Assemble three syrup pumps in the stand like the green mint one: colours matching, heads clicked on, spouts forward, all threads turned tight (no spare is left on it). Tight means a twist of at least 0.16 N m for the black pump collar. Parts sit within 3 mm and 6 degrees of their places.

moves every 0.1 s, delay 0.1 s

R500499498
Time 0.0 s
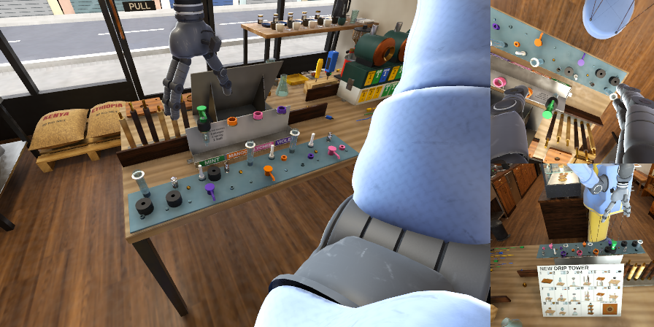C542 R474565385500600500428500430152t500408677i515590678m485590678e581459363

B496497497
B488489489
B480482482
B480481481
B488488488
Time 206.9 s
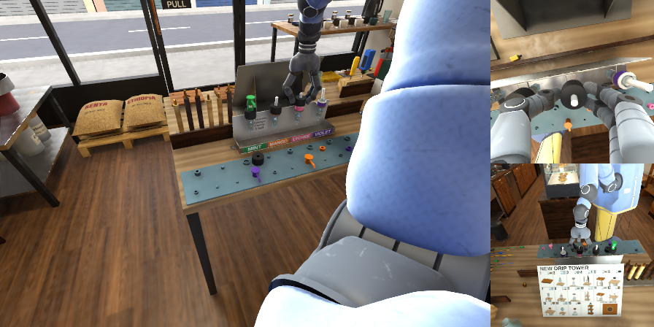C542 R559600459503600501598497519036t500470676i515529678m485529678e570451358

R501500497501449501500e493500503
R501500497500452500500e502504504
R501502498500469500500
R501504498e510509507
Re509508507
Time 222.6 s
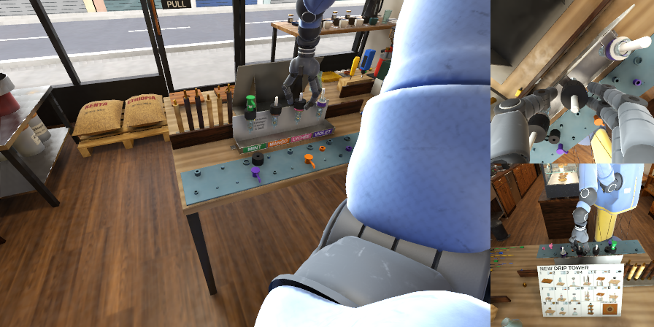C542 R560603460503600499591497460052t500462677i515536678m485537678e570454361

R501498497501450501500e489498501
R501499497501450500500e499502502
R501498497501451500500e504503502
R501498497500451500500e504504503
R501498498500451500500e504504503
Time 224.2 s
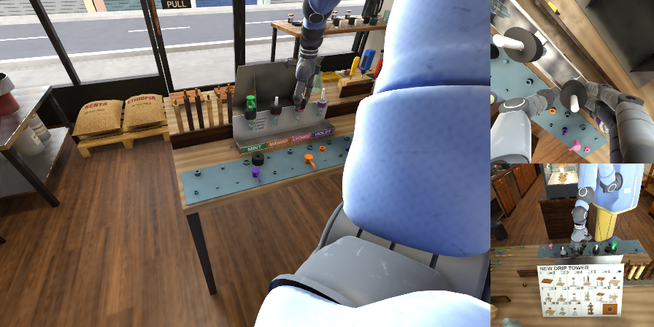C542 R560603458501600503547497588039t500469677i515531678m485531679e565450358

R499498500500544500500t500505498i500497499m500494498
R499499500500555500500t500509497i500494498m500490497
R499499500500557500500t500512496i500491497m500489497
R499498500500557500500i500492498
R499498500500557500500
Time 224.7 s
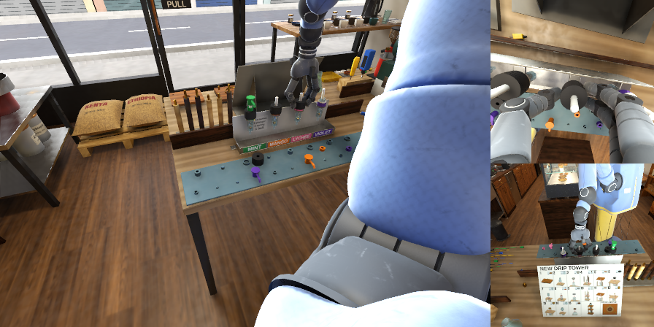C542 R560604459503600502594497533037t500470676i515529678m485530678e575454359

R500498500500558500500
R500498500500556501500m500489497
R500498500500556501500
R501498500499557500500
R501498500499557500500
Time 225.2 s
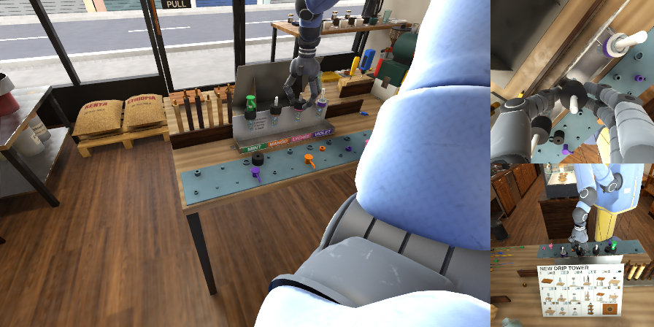C542 R560604459502600499577498436036t500471676i515529678m485530678e589463362

R501498500500557500500
R501498500500556500500
R501498499500555500500
R501498499500555500500
R501498499500555500500
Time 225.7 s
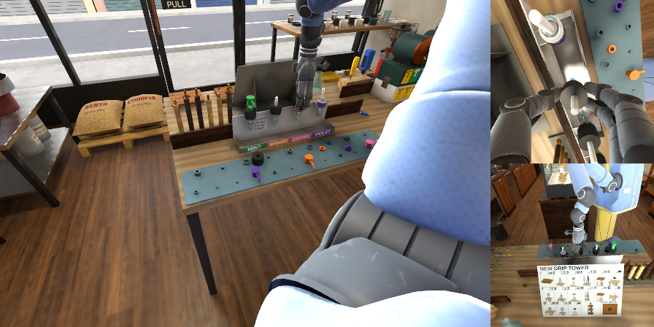C542 R560604460500600497487497401036t500471676i515529678m485530678e603475365

R501498499500553500500
R501498499500551500500
R500498499500551500500
R500498499500552500500
R500498499500551501500
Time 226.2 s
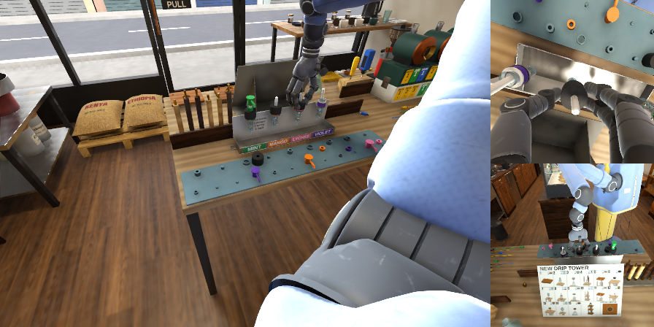C542 R561604459498600498411497455036t500471676i515529678m485530678e615488366

R500498499500550501500
R500498499500550500500
R500498499500550500500
R499498499500550500500e506516504
R499498499500549500500
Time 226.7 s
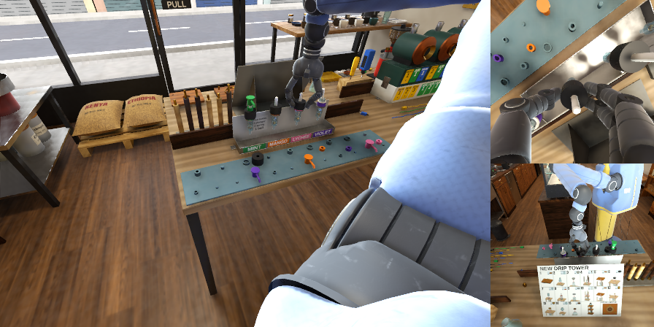C542 R561604459497600501410497543036t500471676i515529678m485529678e623500367

R499498499500549500500
R500498499500548500500e501510504
R499498499500546500500e496496501
R499498499500545500500
R499498499500546500500
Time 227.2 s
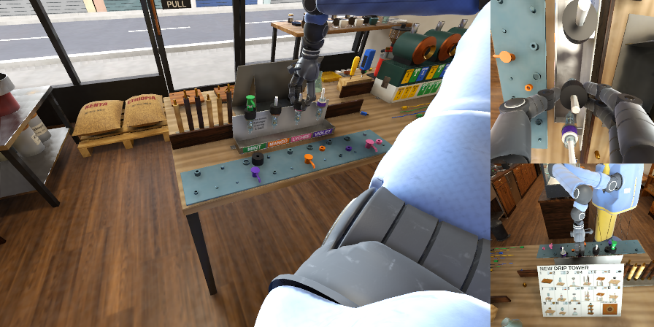C542 R560604458498600502474497597036t500470676i515529678m485529678e624503367

R500498499500548500500
R500498499500537500500e498506505
R500498499500518500500
hold
hold
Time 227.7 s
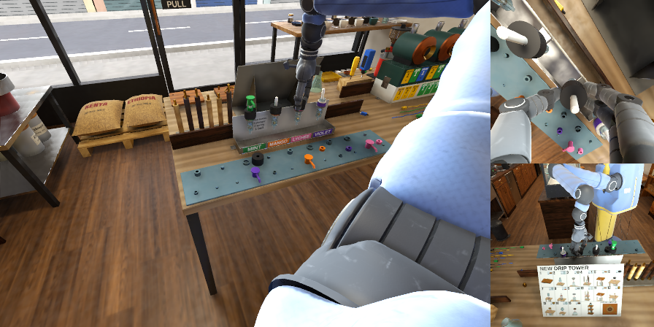C542 R560604458500600503539497592036t500470676i515529678m485529678e624506369

Rt500508498i500494498m500493498e497497501
Rt500502500i500498500m500498500e494491500
R500498499501498500500t500499500i500501500m500501500e494489499
R500498498501493500500t500498500i500503500m500502500e494489499
R501498498500477500500t500497500i500504500m500504500
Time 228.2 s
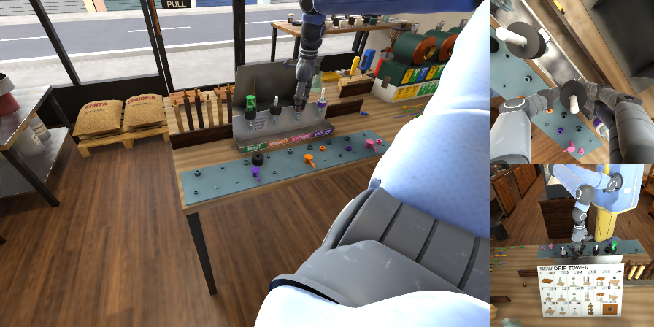C542 R560604458500600503539497592038t500469677i515529678m485530678e623502368

R501499498500461500500t500496500i500505500m500505500
R501498499501453500500t500495500i500505500m500505500
R502498499501451500500
R501497499500450500500e491485498
R501498499500449500500
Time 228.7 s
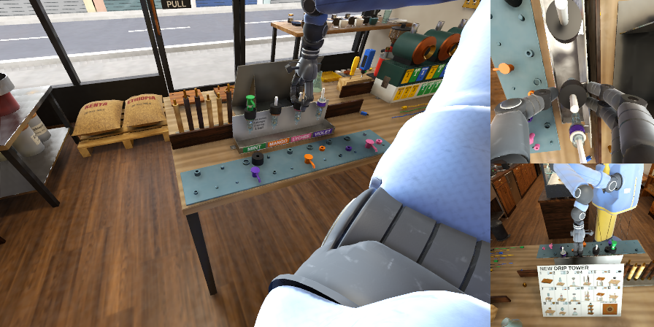C542 R560604459498600503475497597050t500463677i515536678m485536678e621496366

R501498499501448500500
R501498499501448500500
R501498500501448500500e482480501
R500498500501448500500
R500498500501448500500
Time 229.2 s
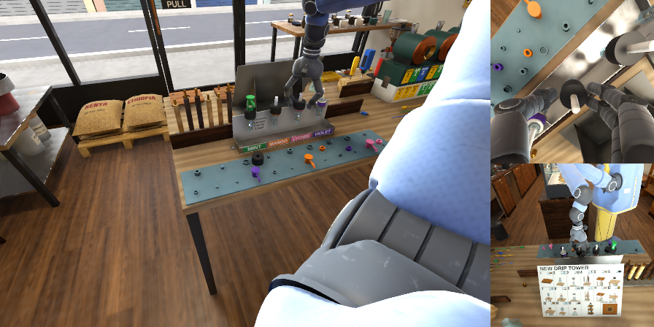C542 R561604459497600500407497537052t500462677i515536678m485536678e614485364

R500498500500447500500
R500498500500448499500
R499498499501452500500e481489504
R499498499501454500500
R500498499501453500500
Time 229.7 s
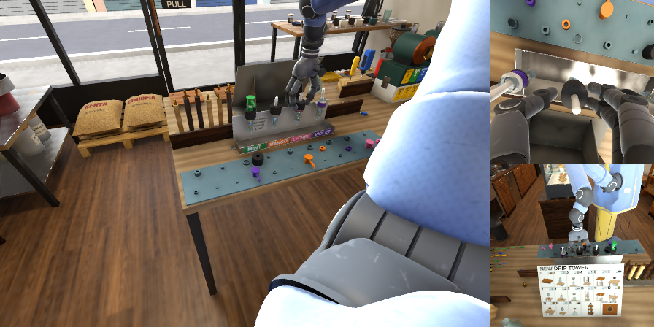C542 R561604460498600497415497448052t500462677i515536678m485536678e604475364

R499498499501451500500
R498497499500465500500
R500498499500485500500
hold
hold
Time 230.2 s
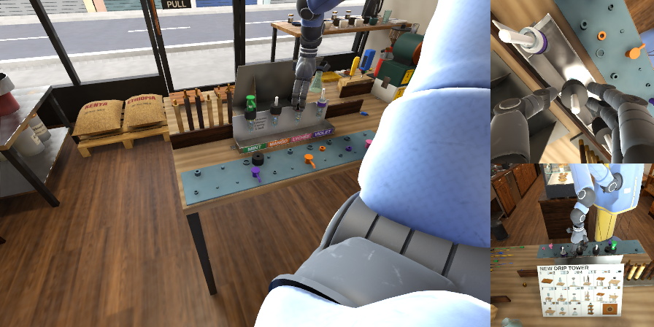C542 R561604460500600497464497407052t500462677i515536678m485536678e595468364

hold
hold
hold
hold
Rt500505500i500495500m500495500
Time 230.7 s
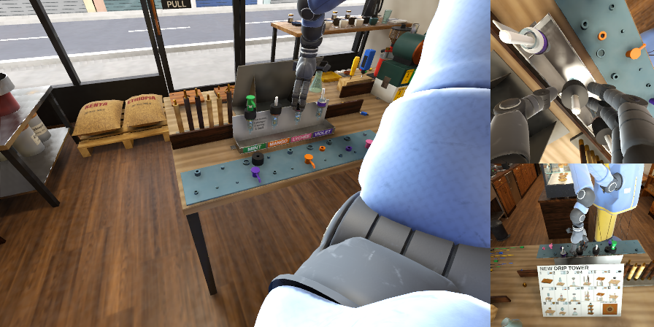C542 R561604460500600497464497407052t500462677i515536678m485536678e595468364

R500498498500501500500
Rt500505500i500495500m500495500
R500498499500502500500t500505500i500495500m500495500
R500498499501502500500t500505500i500501500m500495500
R500498499501505500500t500505500i500501500m500499500
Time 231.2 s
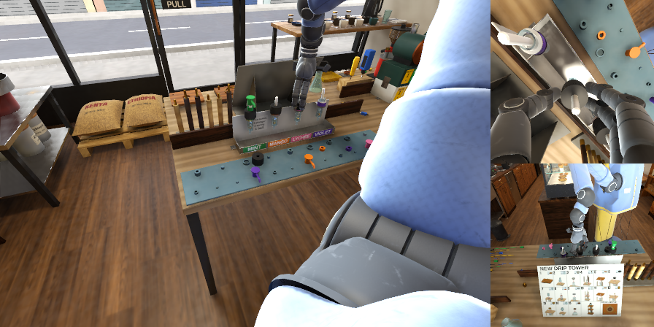C542 R561604460500600497462497408040t500469677i515532678m485531678e595468364

R500498499500521500500t500502499i500498499m500498499
R501499498500538500500t500505498i500493498m500494498
R501499498500547500500t500509497i500489498m500490498
R501499497500549500500t500511497i500489498m500490498
R501499497500549500500
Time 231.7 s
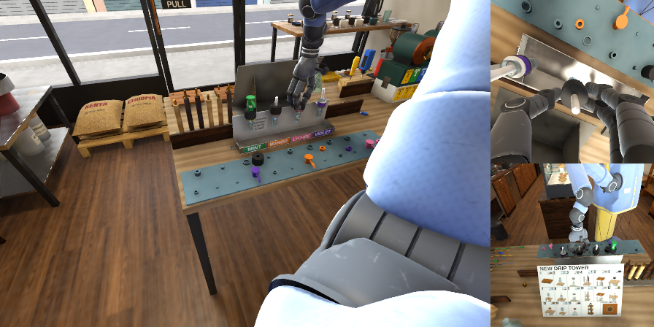C542 R561604460498600498420497440037t500471676i515531678m485530678e603474364

R500498497499550501500e519524505
R500499497499549501500
R500499497500549500500
R500498497500549500500
R499498498499549500500
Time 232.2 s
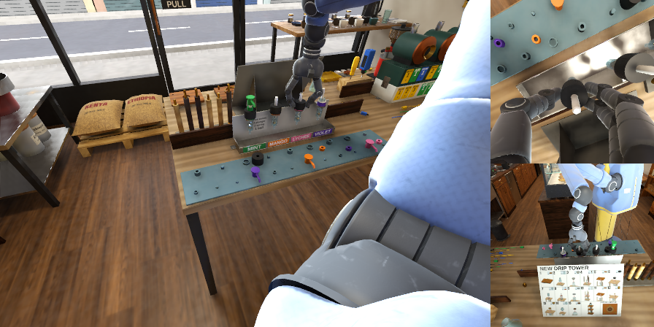C542 R561604459497600501403497525036t500471676i515530678m485529678e614485364

R499499498499548500500e509520506
R498498498500547500500
R498498498500540500500e500503502
R498498498500532500500e495496501
R499498498500522500500
